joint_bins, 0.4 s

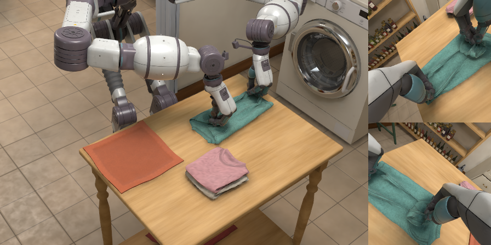R joints 134 28 -100 102 -97 74 -124, 714 30 843, -35 -12 -93, 87 31 -37, 0, tips 24 56 153, 31 67 155, 8 60 154. L joints 102 61 -63 123 70 -94 64, 624 246 835, -38 -5 -93, -92 -11 38, 0, tips 21 -52 154, 31 -61 154, 7 -64 154. Torso joints 287. Base. Camera 1913 -742 2073, -66 36 -66, 45 89 3

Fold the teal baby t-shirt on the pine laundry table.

128 127 128 126 129 129 127 0 128 128 128 128 128 128 128 128 128 128 127 128 126 129 127 127 0 128 128 128 128 128 128 128 128 128 128 128 128 128
